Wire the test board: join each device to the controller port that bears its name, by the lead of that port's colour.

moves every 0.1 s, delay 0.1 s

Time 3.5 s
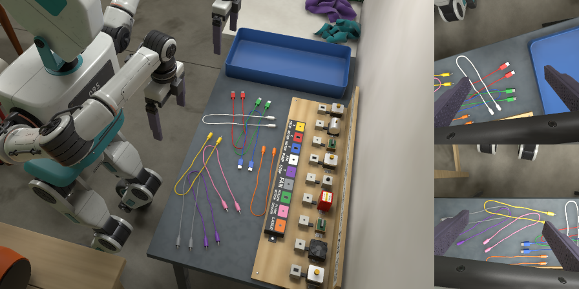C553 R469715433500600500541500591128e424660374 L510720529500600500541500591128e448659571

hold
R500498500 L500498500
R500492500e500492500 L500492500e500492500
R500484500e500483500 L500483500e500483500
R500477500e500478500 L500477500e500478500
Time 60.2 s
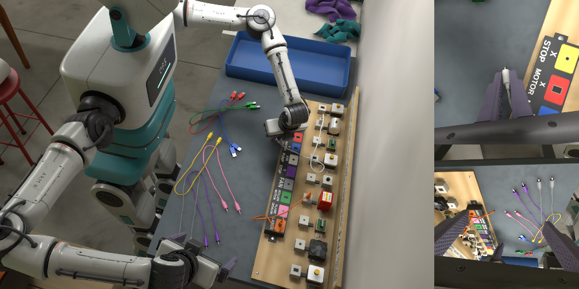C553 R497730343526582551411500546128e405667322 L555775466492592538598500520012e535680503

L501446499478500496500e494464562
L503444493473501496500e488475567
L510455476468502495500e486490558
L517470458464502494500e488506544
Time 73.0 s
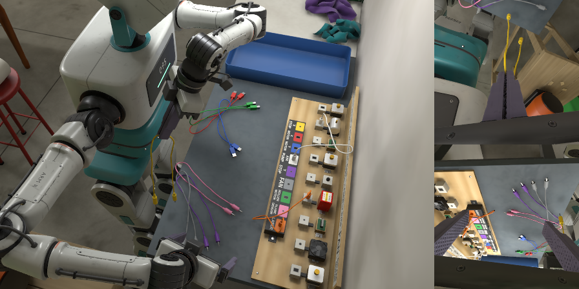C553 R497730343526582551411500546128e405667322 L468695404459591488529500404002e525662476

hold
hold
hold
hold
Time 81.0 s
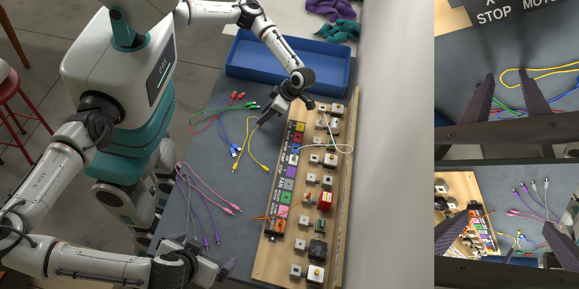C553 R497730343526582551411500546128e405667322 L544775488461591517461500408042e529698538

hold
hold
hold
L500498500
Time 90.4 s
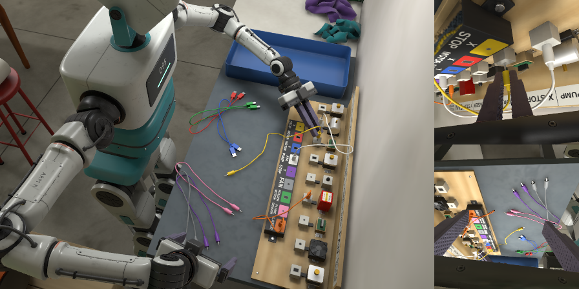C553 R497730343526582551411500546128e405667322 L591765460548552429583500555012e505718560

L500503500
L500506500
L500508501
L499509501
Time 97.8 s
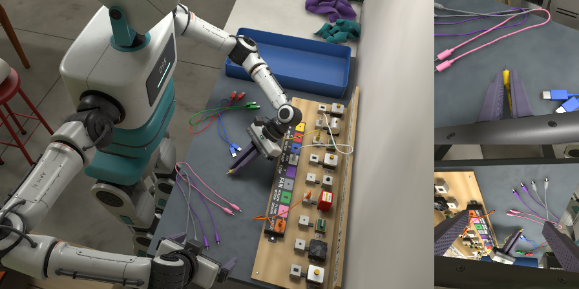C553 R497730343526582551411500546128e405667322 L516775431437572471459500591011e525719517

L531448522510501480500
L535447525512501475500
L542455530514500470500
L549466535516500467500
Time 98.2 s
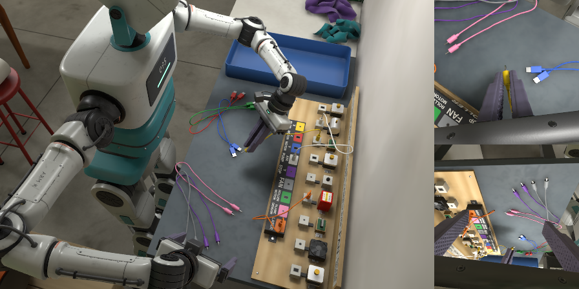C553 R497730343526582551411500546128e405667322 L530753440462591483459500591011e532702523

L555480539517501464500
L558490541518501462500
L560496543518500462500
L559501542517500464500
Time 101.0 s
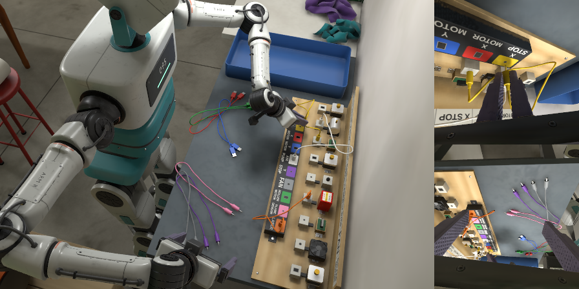C553 R497730343526582551411500546128e405668322 L578764475565571529460500592011e533696527

L496501499
hold
L500500500
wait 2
L500499500
hold
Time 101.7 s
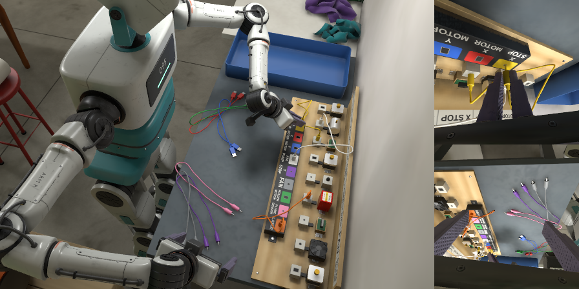C553 R497730343526582551411500546128e405668322 L577765474564571529460500591011e533696527

L500503499
L499507499
L498510499
L497512499499500502500
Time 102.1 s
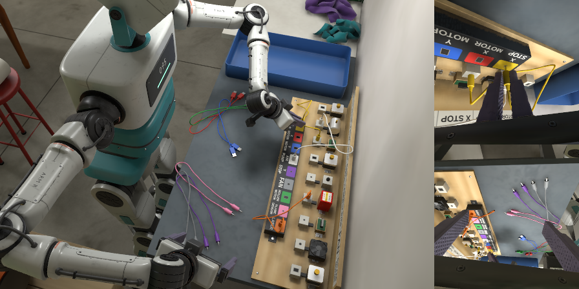C553 R497730343526582551411500546128e405668322 L577765474565570529459500591011e533697527

L496515498
L495517498499500504500
L494521497
L493522497498501505500
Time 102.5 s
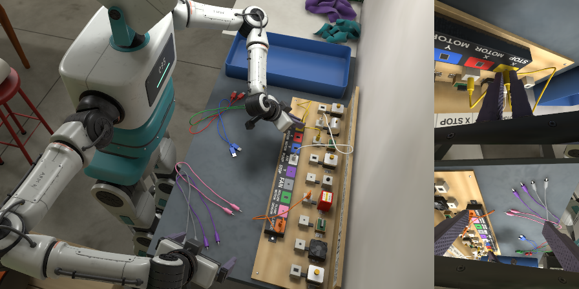C553 R496730344526582551411500546128e405667322 L577768474565570530458500591012e532699526

hold
L494519498
L497510499499502505500
L500503500500502504500e501494504
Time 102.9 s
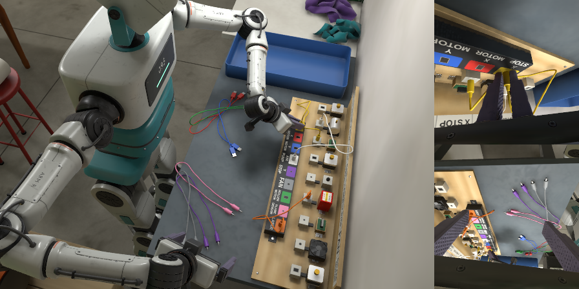C553 R496730344526582551411500546128e405668322 L577768474566569530458500591012e532699526

L500501500
L500500500499500501500
hold
hold
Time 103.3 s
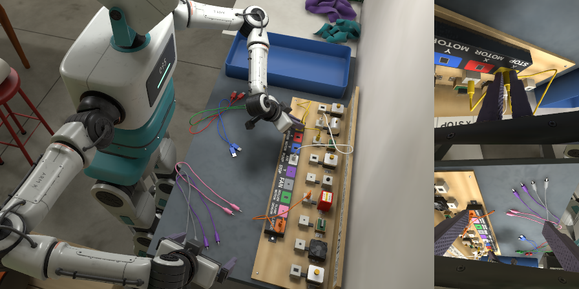C553 R497730343526582551411500546128e405668322 L577768474565571529459499591011e532698526

L500501500500500500510
L500501500500500500509
hold
hold
hold
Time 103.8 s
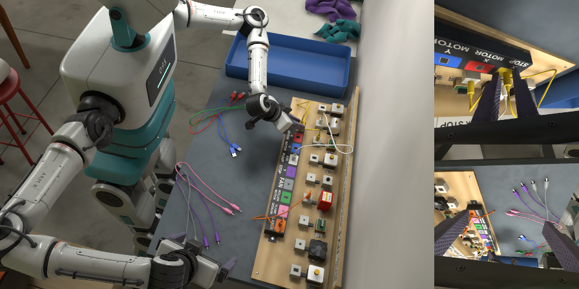C553 R497730343526582551411500546128e405668322 L577769474565571529459500591020e532698526

hold
R500501501499499500460 L500498500
R502505505497497501460 L496492498
R503510512495493502460 L492483496500501501500
R504519520490486504500 L490467495499505503500
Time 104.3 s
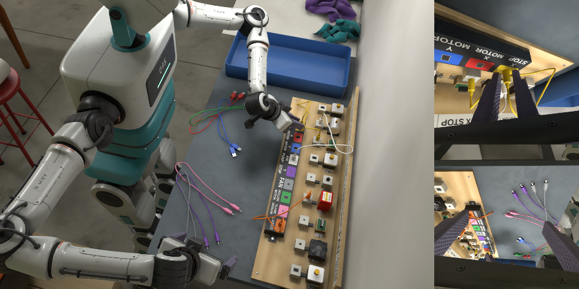C553 R497731345524584550410500543127e406669322 L576766473564571529459500591020e532698526

R506526526484480506460e543570494 L490453498498510505509e500472523
R509528530478474505460e559571501 L488454514497518511500e489465550
R511527531473470503460e566554509 L485463532497526516500e472466577
R510525531472469500460e559529511 L481478544499531518500
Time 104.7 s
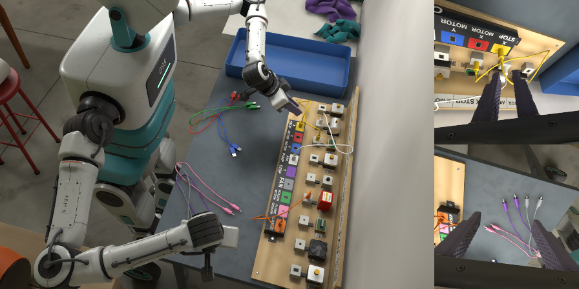C553 R500743357503596530400500509088e424695320 L571747477560579513480499598026e531687538

R509524529473469497460e550508510 L478491548500533519500
R508523526474470494470e541498508 L478496548502533519500
R508522526476471491500e537498510 L479497547505533519500
R508524528478470489500e534506514 L478497549507534518540
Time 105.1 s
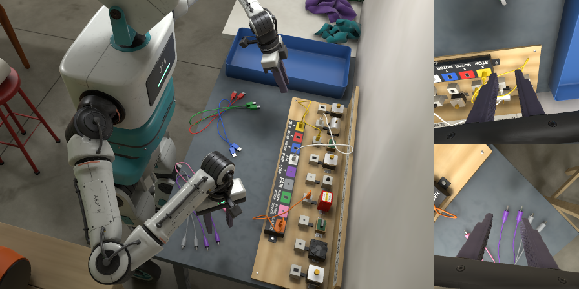C553 R504753370505599488407500463048e447702324 L561743498535593490530499595029e509679571

R509527531478469486500e532518520 L475496554510536518540
R510526536481470484500 L473495557512534516540
R511525539486475484500 L474494557512529512540
R509521534491482488500 L478494549510520508538
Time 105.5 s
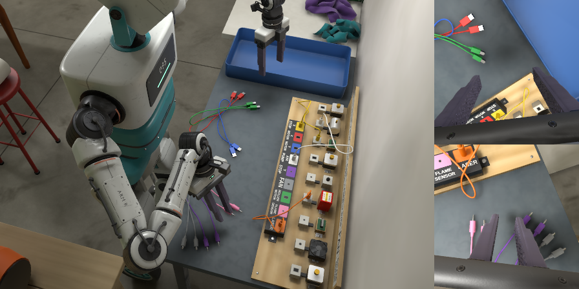C553 R509765385536587467434499425028e462708333 L550741522506600494573500568100e496678580

R507514525496491494500 L484496534506510504500
R505508514499498498500 L491498520
R502504505
L500500502501500501500
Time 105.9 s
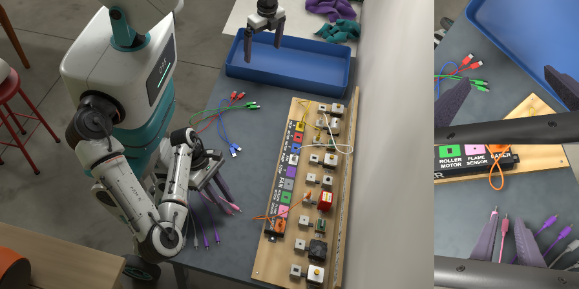C553 R511770394547582467443500418028e469716342 L545739535501600500582499557128e488678584

hold
hold
R500504500500501500491
R500508499500502500500
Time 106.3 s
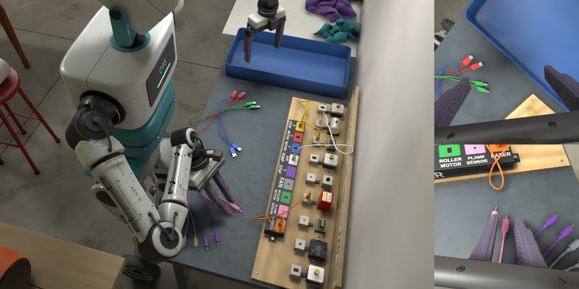C553 R511770394547582467443500418028e469716342 L545739535500600500582500557128e488678584

R500510499
R500510499501501500500
R500512500
R500514500
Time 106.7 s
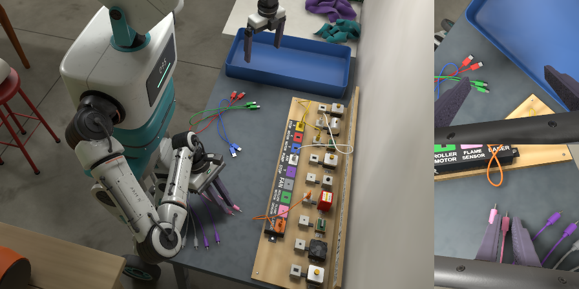C553 R511775394546582467441500419019e468718342 L545739535500600500582500557128e488678584

R500511500
R500506500500500500481
hold
hold
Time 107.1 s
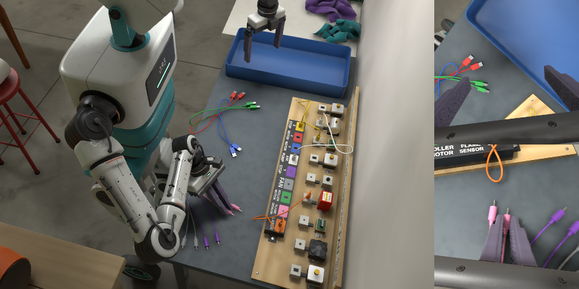C553 R511778394547582466441501419012e467719343 L545739535500600500582500557128e488678584

hold
R501502500
R501495500501501501500
R501484501502503503500
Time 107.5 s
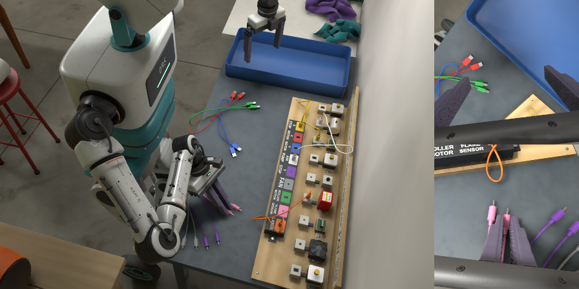C553 R511778394546582466441500420012e467719343 L545739535500600500582500557128e488678584

R502465502505510506500e516486503
R504451503509518510500e528470504
R511445505513525513500e534453503
R518446508516529514500e530445502
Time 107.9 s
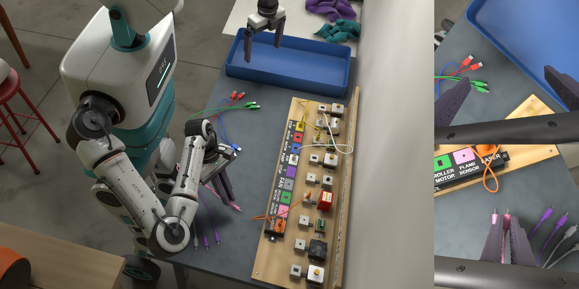C553 R513761395530590468426501433012e474712343 L545739535500600500582500557128e488678584

R530458515520531512500e522449503
R543474521523532510500e516458505
R550486522525533507500e510474505
R553493521527535503500
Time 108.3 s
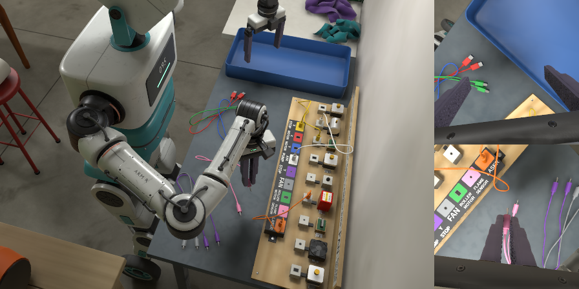C553 R531745403500600496402499483012e486688346 L545739535500600500582500557128e488678584

R553496520528536499500
R552497518528537495500
R552499518527538491500
R552500518526539487500
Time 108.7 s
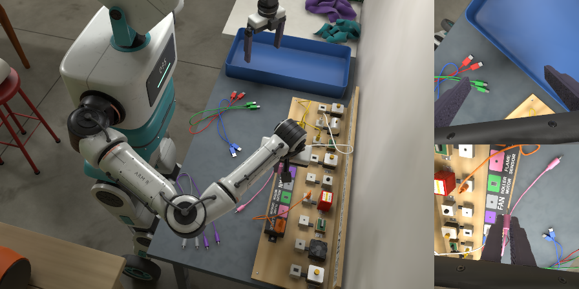C553 R552742411511594532405500532012e486693347 L545739535500600500582500557128e488678584

R553501519524538483500
R551505519521537481500
R539520516516532481500e484542506
R526534513512526482500e481550513
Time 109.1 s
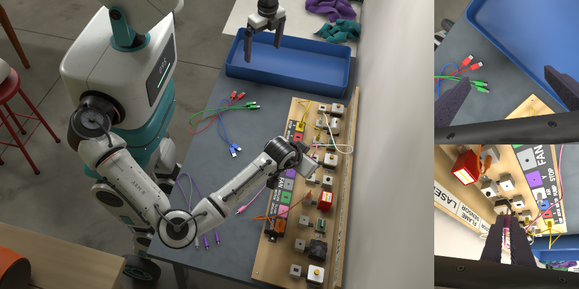C553 R575744418554573542438500579012e480705345 L545739535500600500582500557128e488678584

R514539509509519486500
R503537506505510491500
R498530502501505496500
R498518501
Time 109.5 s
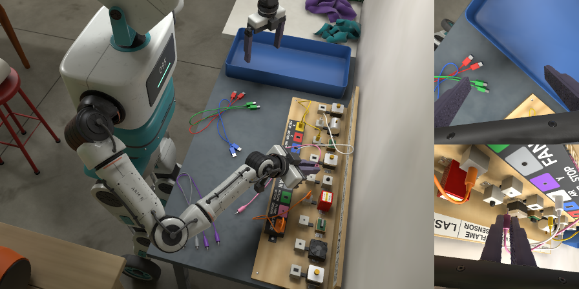C553 R580761421575557533460500592012e471726352 L545739535500600500582500557128e488678584

R499508501
hold
R499502500
hold
